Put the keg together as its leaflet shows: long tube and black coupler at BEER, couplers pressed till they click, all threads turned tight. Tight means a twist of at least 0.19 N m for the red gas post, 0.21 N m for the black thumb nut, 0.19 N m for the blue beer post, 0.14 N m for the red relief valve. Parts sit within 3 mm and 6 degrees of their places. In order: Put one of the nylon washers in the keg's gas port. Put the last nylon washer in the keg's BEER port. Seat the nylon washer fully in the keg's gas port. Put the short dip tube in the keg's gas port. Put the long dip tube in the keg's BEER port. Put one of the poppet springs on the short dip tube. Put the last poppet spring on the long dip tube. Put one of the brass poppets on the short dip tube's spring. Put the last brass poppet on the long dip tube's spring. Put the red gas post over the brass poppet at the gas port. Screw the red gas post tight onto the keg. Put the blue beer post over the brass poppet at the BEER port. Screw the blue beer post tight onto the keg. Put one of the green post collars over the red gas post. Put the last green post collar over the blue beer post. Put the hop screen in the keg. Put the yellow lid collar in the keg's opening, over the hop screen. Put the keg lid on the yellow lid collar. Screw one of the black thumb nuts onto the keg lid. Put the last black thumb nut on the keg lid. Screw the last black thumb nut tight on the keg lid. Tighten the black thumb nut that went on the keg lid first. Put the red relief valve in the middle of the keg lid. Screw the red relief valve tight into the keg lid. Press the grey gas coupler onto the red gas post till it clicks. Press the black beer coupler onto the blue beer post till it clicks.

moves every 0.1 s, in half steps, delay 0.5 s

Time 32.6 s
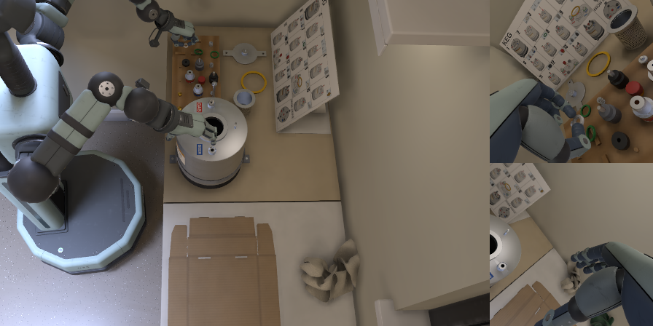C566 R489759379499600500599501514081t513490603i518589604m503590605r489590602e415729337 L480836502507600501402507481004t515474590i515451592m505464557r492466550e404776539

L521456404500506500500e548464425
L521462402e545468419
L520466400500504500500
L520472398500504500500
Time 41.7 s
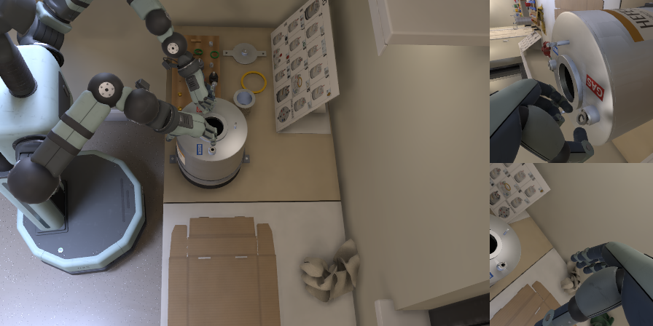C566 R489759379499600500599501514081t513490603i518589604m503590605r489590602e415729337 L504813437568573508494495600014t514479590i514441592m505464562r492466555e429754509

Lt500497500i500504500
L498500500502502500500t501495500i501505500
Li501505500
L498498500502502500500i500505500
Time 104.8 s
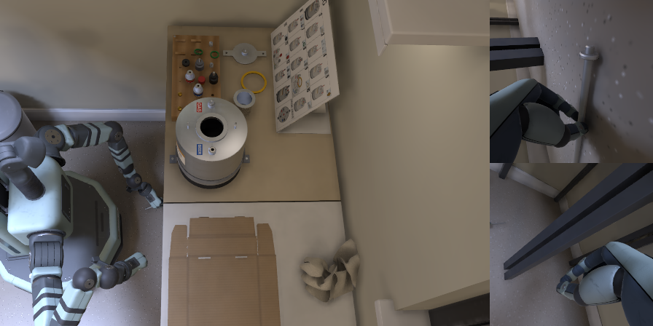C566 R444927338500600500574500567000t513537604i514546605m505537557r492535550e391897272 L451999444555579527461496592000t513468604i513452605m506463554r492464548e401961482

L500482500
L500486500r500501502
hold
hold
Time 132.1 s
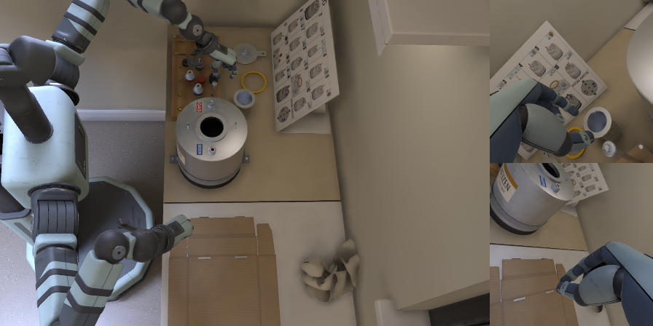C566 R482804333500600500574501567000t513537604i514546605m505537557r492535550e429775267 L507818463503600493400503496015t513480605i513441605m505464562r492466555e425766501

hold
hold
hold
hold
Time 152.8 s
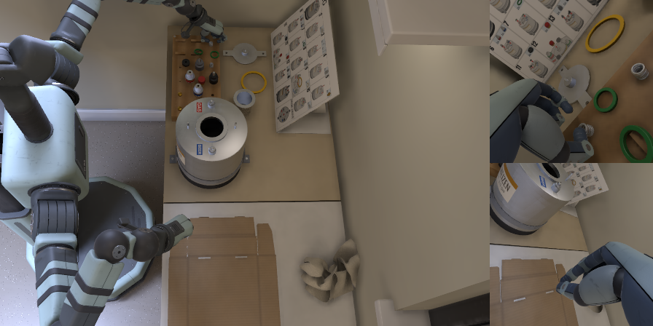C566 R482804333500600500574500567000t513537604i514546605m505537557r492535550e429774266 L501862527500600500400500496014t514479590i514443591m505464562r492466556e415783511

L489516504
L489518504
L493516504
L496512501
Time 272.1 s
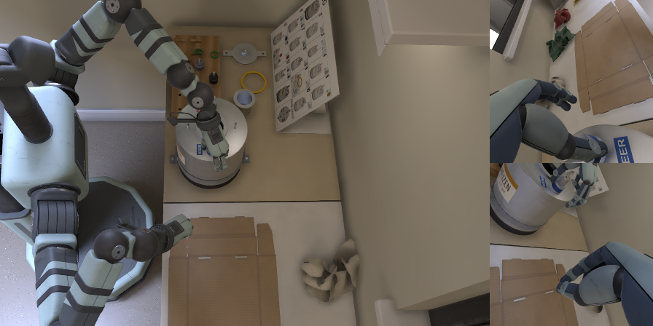C566 R482804333500600500574501567000t513537604i514546605m505537557r492535550e429775267 L505811392500600500447500585061t518497605i520424606m506425605r492466556e444743460

Lt497495500
Lt499495500
L498498498t501495501
L507498494t502495501
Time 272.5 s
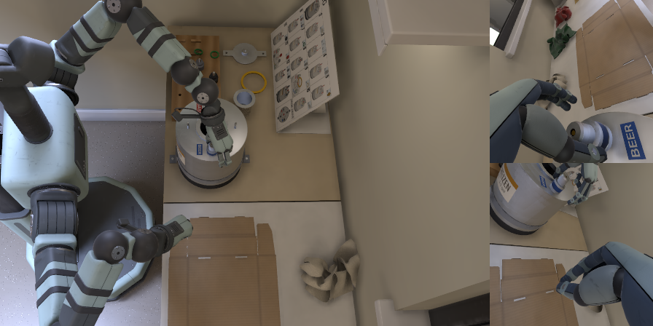C566 R482804333500600500574500567000t513537604i514546605m505537557r492535550e429775267 L508812395500600500446500584064t514501604i520424606m506425605r492466556e444744461

L514498487t503495501
L512498481t504494501
L507498476t505492501
L498500472t507492501
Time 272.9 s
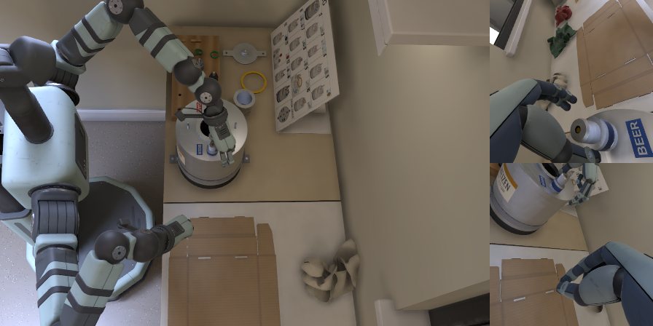C566 R482804333500600500574500567000t513537604i514546605m505537557r492535550e429775267 L509812395500600500447500585062t508499604i520424606m506425605r492466556e445744461

L490498471t509491501
L481498475t510493501
L472500481t513496501e500500500
L463500491t515499501e497500507
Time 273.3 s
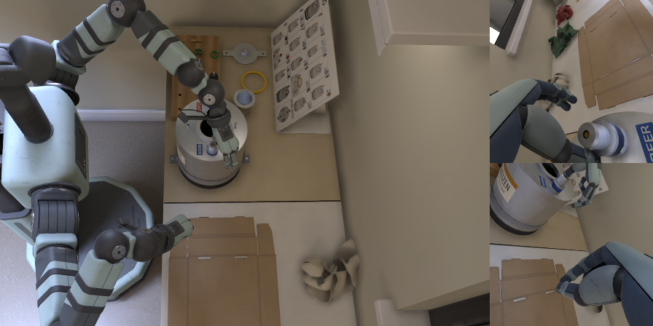C566 R483804333500600500574501567000t513537604i514546605m505537557r492535550e429775267 L513812393500600500447500584063t507500604i520424606m506425605r492466556e447745457

L466500505t511505500
L477498515t503506500
L484500520t496506500
L490500522t493505500
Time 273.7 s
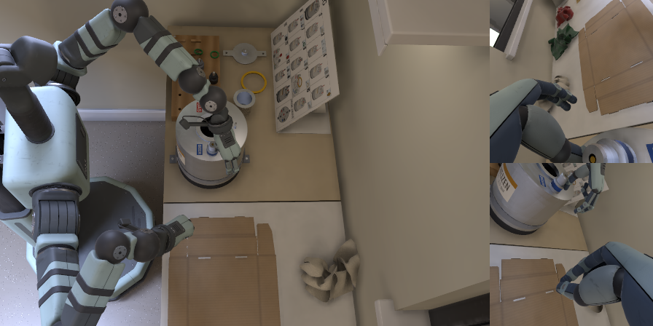C566 R483804333500600500574501567000t513537604i514546605m505537557r492535550e429775266 L512811388500600500447500585053t507490604i520424606m506425605r492466556e447745455

L495500524
L503498524t494502500
L511498522t493502499
L520500516t494500499
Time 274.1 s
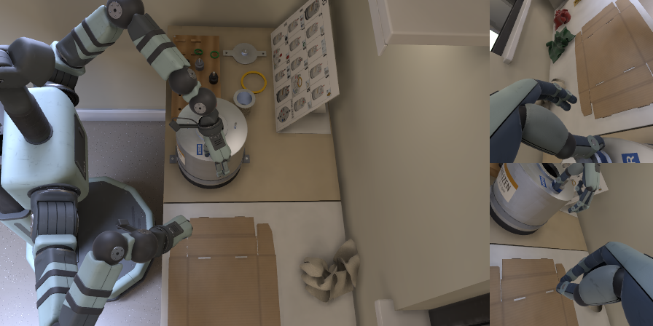C566 R482804333500600500574500567000t513537604i514546605m505537557r492535550e429775267 L506811389500600500447500585056t519493605i520424606m506425605r492466556e445744459

L524500509t494498499
L524498497
L518498488t498496500
L512500481t500496500
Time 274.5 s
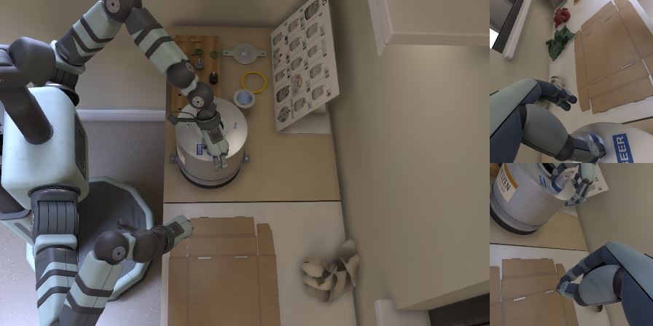C566 R482804332500600500574500567000t513537604i514546605m505537557r492535550e429775267 L506812393500600500446500584061t516498605i520424606m506425605r492466556e444744462

L507500476t502495501
L499498474t505495501
L488498474t507495501
L479500480t509497501
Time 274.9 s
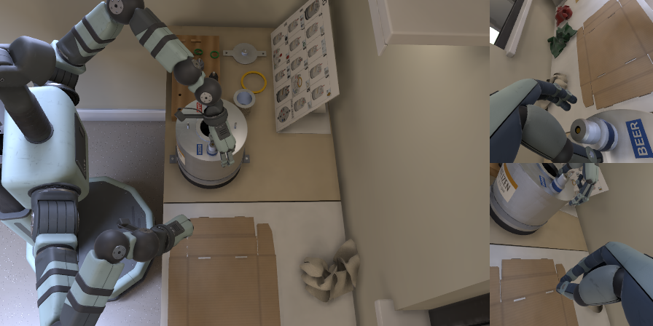C566 R483804333500600500574501567000t513537604i514546605m505537557r492535550e429775267 L511812395500600500446500584063t508500604i520424606m506425605r492466556e446745459

L472500485t511499501
L466500493t513502501
L461500500t515505501
L464500514t513510500
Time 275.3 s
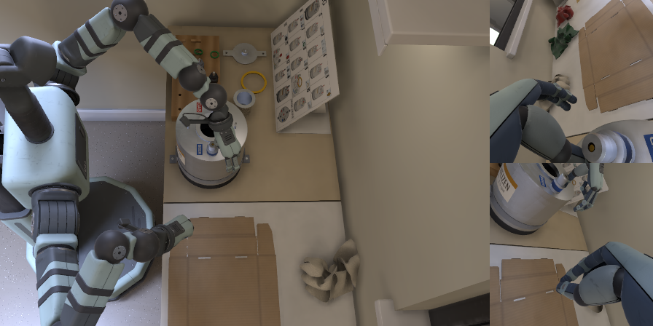C566 R483804333500600500574501567000t513537604i514546605m505537557r492535550e429775267 L513812390500600500447500585060t505497604i520424606m506425605r492466556e448746456

L476500523t507510500
L491500524t499506500
L499500523t494502500
L504500522t493499500
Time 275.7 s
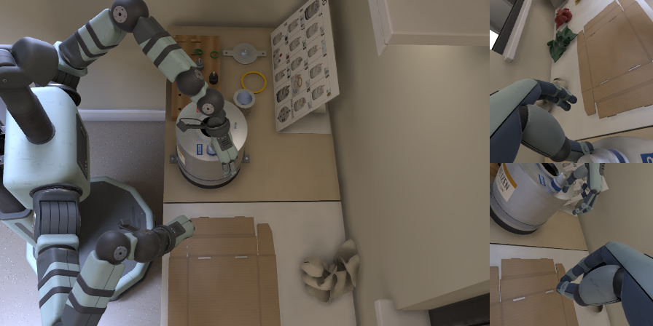C566 R483805332499600500574501567000t513537604i514546605m505537557r492535550e429775266 L510812387500600500447500585051t508487604i520424606m506425605r492466556e447745455

L506500521t494499500
L499500525t494498500
L490504529t494497500
L486504523t498498500
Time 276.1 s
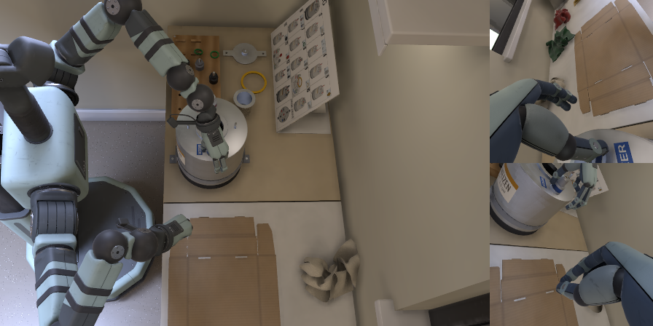C566 R482804333500600500574500567000t513537604i514546605m505537557r492535550e429775267 L505812391500600500447500585061t520498605i520424606m506425605r492466556e444743460

L487502517t501500500
hold
hold
hold
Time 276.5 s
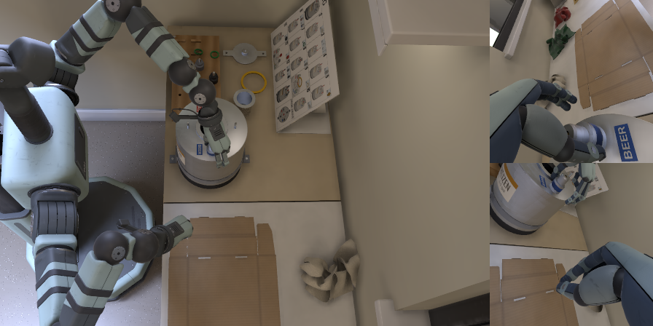C566 R482804332500600500574500567000t513537604i514546605m505537557r492535550e429775267 L506812395500600500447500584061t513498605i520424606m506425605r492466556e443744462

hold
hold
L503496493
L507492484
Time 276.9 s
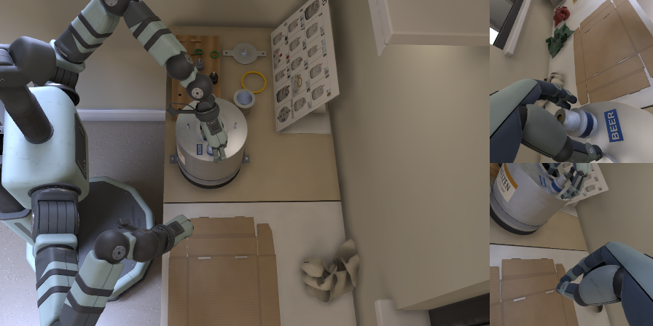C566 R482804333500600500574500567000t513537604i514546605m505537557r492535550e429775267 L504813399500600500447500585060t512497605i520424606m506425605r492466556e441743466

L510492480e515506485
L511492483
L515496493
L518498500
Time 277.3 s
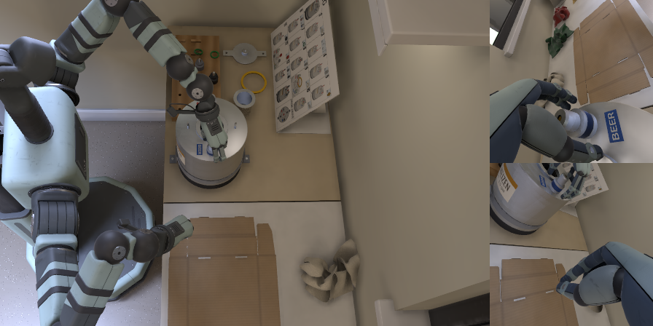C566 R482804333500600500574500567000t513537604i514546605m505537557r492535550e429775267 L505813398500600500447500585060t513497605i520424606m506425605r492466556e442743465

L522498499t498496500
L523498491t498494500
L517498482t498492501
L509498474t500490501
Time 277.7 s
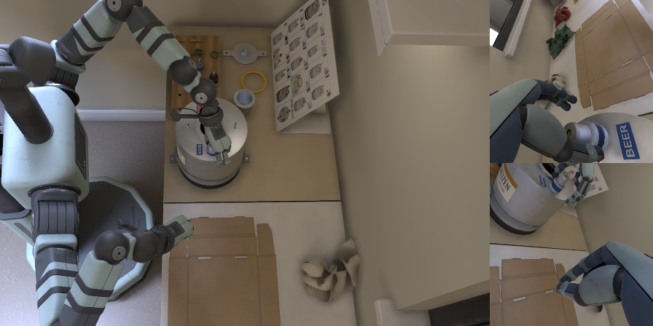C566 R482804332500600500574500567000t513537604i514546605m505537557r492535550e429775267 L507812394500600500447500585064t514501604i520424606m506425605r492466556e444744462

L500498469t503490501
L490498473t506490501
L479500480t508492501
L472500483t511496501
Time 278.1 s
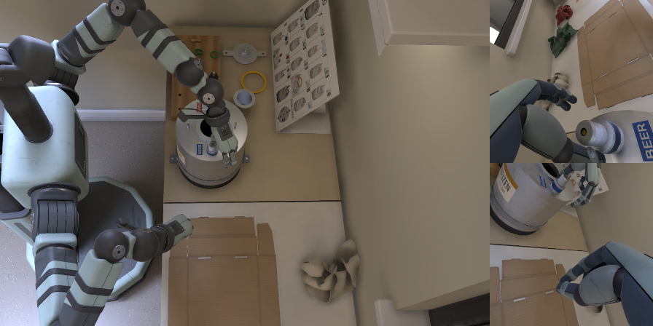C566 R482804333500600500574501567000t513537604i514546605m505537557r492535550e429775267 L512812394500600500446500584066t511502604i520424606m506425605r492466556e446745460

L465498491t513499501
L466498503t511504500
L473498516t506506500
L482500520t499506500
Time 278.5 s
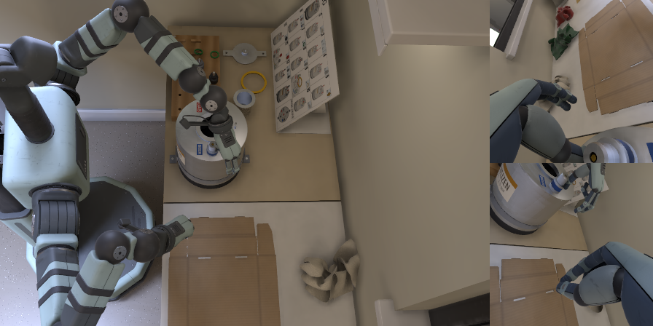C566 R483804332500600500574501567000t513537604i514546605m505537557r492535550e429775266 L513812389500600500447500585055t504492604i520424606m506425605r492466556e448745456

L491500524t495505500
L497500523
L503500524t494503500
L513498524t493503500
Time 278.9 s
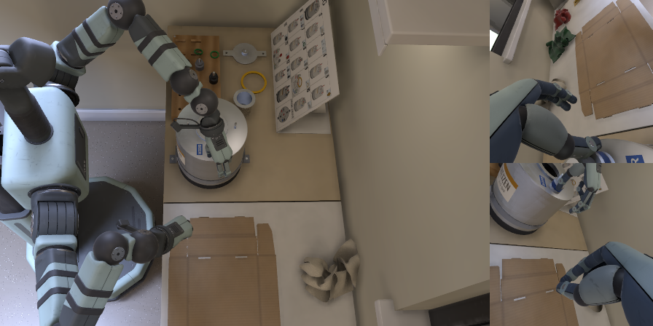C566 R482804332500600500574500567000t513537604i514546605m505537557r492535550e429775267 L506811388500600500447500585055t518492605i520424606m506425605r492466556e445744458

L520498516
L524500507t494499499
L522500497t495497499
L518500490t497496500
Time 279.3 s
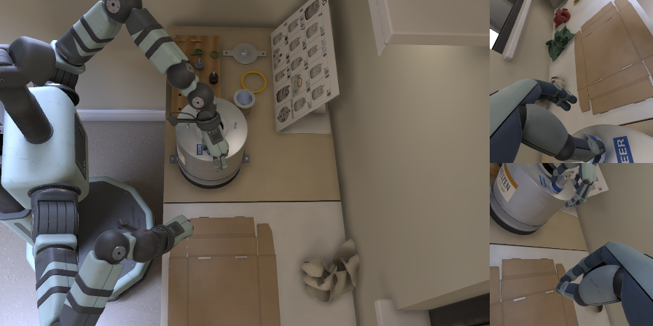C566 R482804332500600500574500567000t513537604i514546605m505537557r492535550e429775267 L505812392500600500447500585059t517496605i520424606m506425605r492466556e444743461

L513498483t500495500
L508498478t502495501
L499498476t504494501
L491498475t507494501
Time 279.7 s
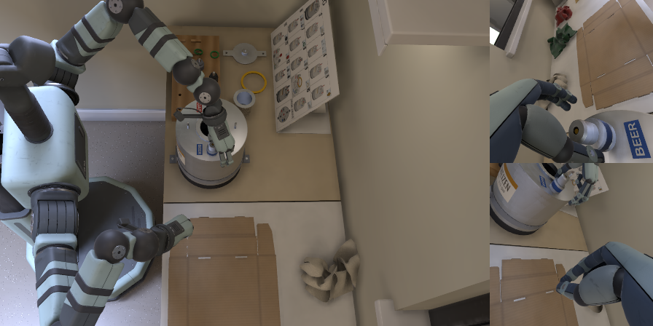C566 R483804333500600500574501567000t513537604i514546605m505537557r492535550e429775267 L510812395500600500446500584065t511501604i520424606m506425605r492466556e445744461

L481500479t508496501
L472500485t511498501
L466500493t513501501
L464500501t514505501
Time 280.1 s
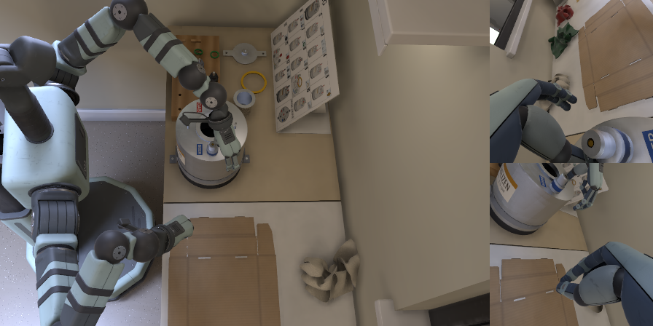C566 R483804333500600500574501567000t513537604i514546605m505537557r492535550e429775267 L513812391500600500447500585061t506498604i520424606m506425605r492466556e448746456

L468500515t511509500
L478500523t505509499
L489500525t498505500e496504521
L497500525t494502500
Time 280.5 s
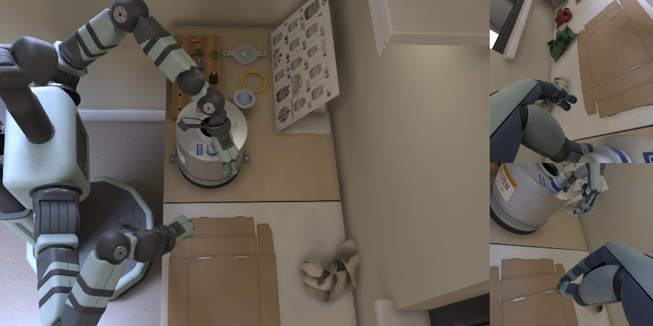C566 R483805332500600500574501567000t513537604i514546605m505537557r492535550e429775266 L511812387500600500447500585052t507488604i520424606m506425605r492466556e447745455

L504500522t494500500
L510498520t495499500
L517496515t494498500
L522498510t494497500
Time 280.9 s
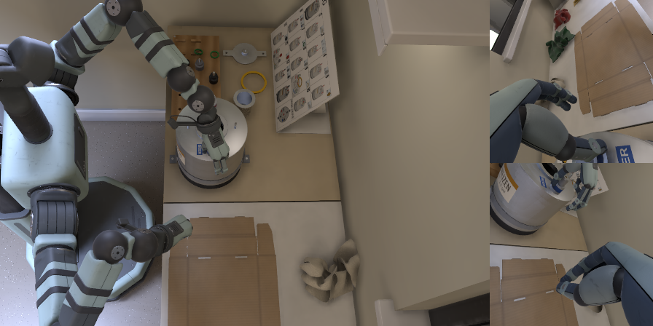C566 R482804333500600500574500567000t513537604i514546605m505537557r492535550e429775267 L505812391500600500447500585060t519497604i520424606m506425605r492466556e444744460

L524500499t494495500
L522500489
L514500481t499493500
L507498476
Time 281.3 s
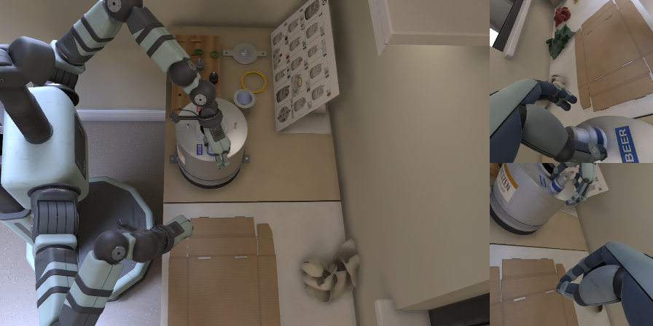C566 R482804332500600500574500567000t513537604i514546605m505537557r492535550e429775267 L507812394500600500446500584063t515500604i520424606m506425605r492466556e444744462

L497498474t504494501
L489500476t506495501
L481500479t508497501
L472500483t511499501
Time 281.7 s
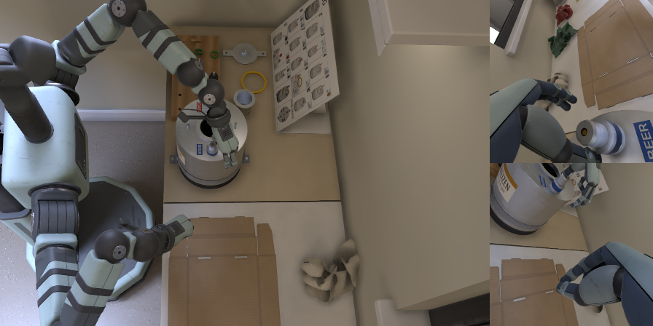C566 R483804333500600500574501567000t513537604i514546605m505537557r492535550e429775267 L513812393500600500446500584062t507499604i520424606m506425605r492466556e447746459

L465500491t512502501
L463500499t514506501
Lt511510500
L491500508t506511500
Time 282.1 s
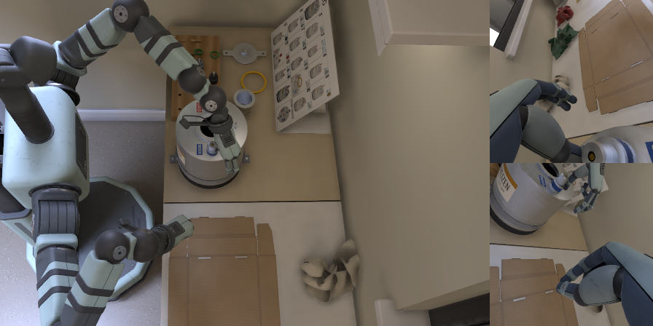C566 R483804333500600500574501567000t513537604i514546605m505537557r492535550e429775267 L513812389500600500447500585055t504492604i520424606m506425605r492466556e448746456

Lt500507500
Lt495503500
L496500501t492501500
L490500510t491500500
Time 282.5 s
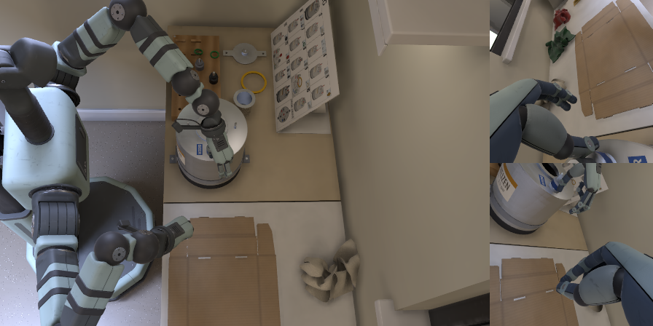C566 R482804332500600500574500567000t513537604i514546605m505537557r492535550e429775266 L507812387500600500447500585055t518492605i520424606m506425605r492466556e446744457

L486498519t491500499
L489500527t492501499
L496500531t492505499
L505500532t491509499
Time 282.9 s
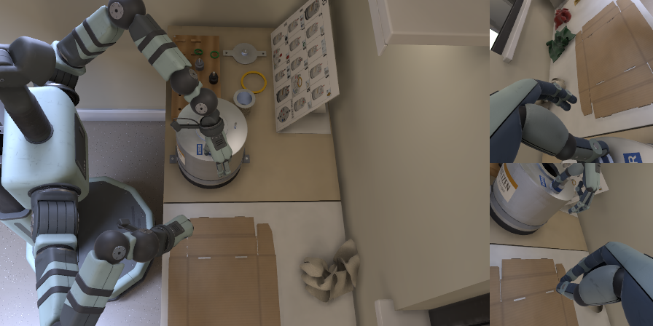C566 R483804332500600500574500567000t513537604i514546605m505537557r492535550e429775267 L507812387500600500447500584062t520498605i520424606m506425605r492466556e446744457

L514500530t490509499
L522500520t489506498
L524498507t492501499
L522498496t500499500
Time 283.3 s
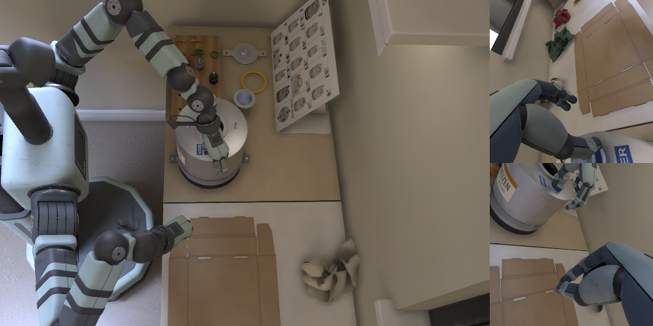C566 R482804332500600500574500567000t513537604i514546605m505537557r492535550e429774267 L505812391500600500447500585054t517491605i520424606m506425605r492466556e444744460

L516498489t505497501
L511498485t506497501
L506498480t507495501
L499498476t508494501
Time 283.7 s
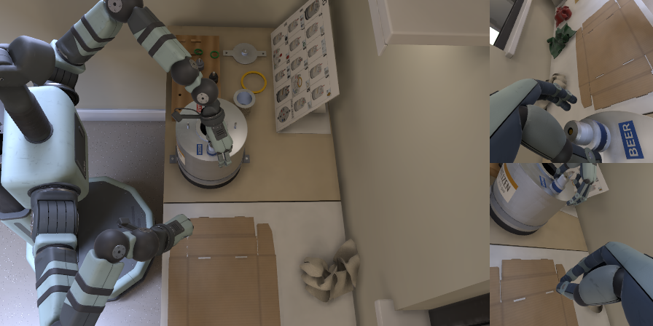C566 R483804333500600499574501567000t513537604i514546605m505537557r492535550e430774267 L509812395500600500446500584064t507501603i520424606m506425605r492466556e444744462

L490498473t509493501
L481500475t511493501
L471500479t513494502
L463500487t516496502
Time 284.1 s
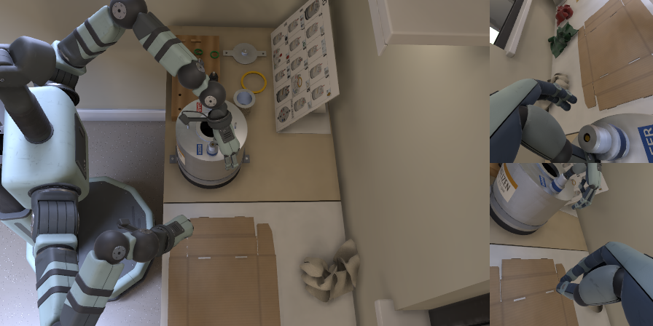C566 R483804333500600500574500567000t513537604i514546605m505537557r492535550e429775267 L513812392500600500446500584065t507501604i520424606m506425605r492466556e447746457

L458500494t520498502
L459500509t520505501e492498520
L470500523t513509499
L487500527t497506499
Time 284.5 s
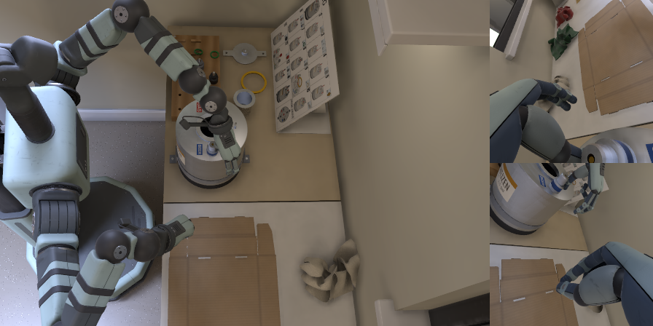C566 R483805333499600500574501567000t513537604i514546605m505537557r492535550e429775267 L513812389500600500447500585058t502495603i520424606m506425605r492466556e448745455

L499502527t491504500
L507500523t490502500
L510498518
L517496515t494499500
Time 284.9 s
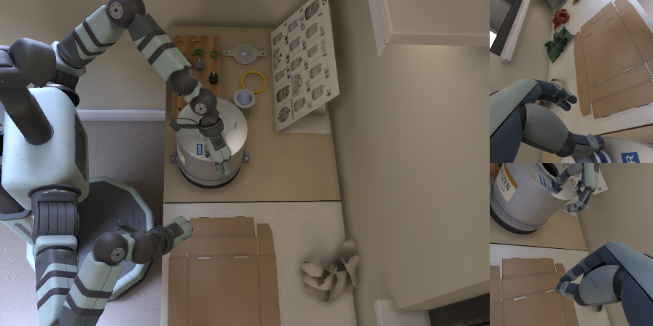C566 R482804332500600500574500567000t513537604i514546605m505537557r492535550e429775266 L506812388500600500447500585055t521492605i520424606m506425605r492466556e446744458

L522498510t493498500
L524500499t494496500
L522500489t495495500
L516498480t498494500
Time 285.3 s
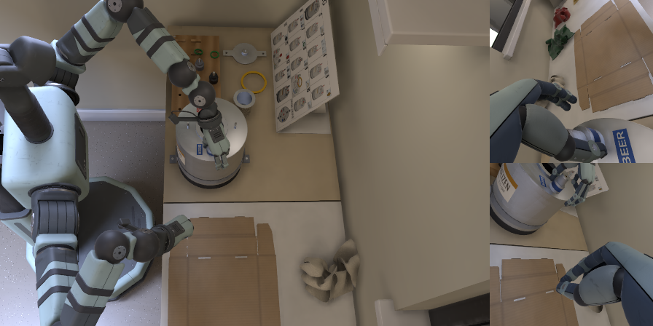C566 R482804332500600500574500567000t513537604i514546605m505537557r492535550e429775267 L506812394500600500447500584062t517499605i520424606m506425605r492466556e444744462

L507496476t501493500
L497498474t503494500
L489500476t506495501
L482500481t508498501
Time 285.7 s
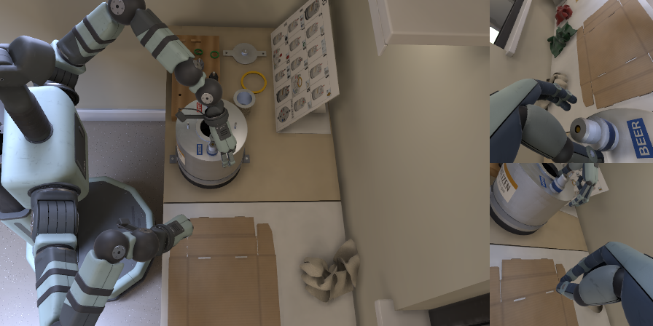C566 R483804333500600500574501567000t513537604i514546605m505537557r492535550e429775267 L512813394500600500446500584064t509501604i520424606m506425605r492466556e447746460

L472500485t510500501
L466500493t512503501
L464500501t514506501
L468500515t513511501
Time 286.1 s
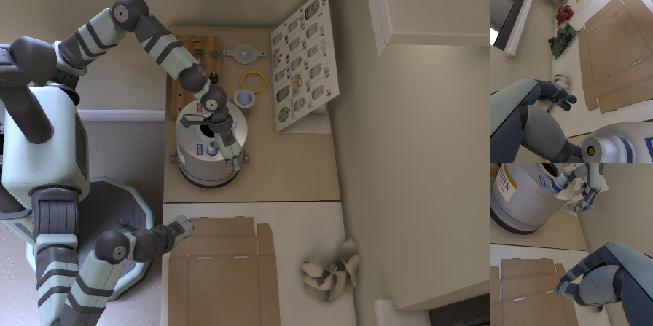C566 R483804333500600500574500567000t513537604i514546605m505537557r492535550e429775267 L513812390500600500447500585058t505495603i520424606m506425605r492466556e448746457

L477502525t507512500
L489502527t501508500
L497500525t495503500
L504498522t494499500
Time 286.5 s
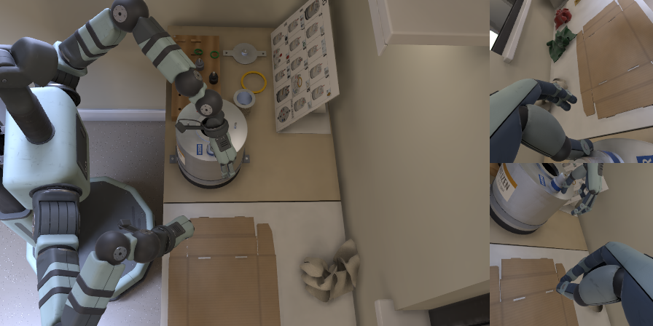C566 R483804332500600500574500567000t513537604i514546605m505537557r492535550e429775266 L508812387500600500447500585051t513487605i520424606m506425605r492466556e447744456

L506498519t494498500
L499500523
L489502527t495497500
L487502525
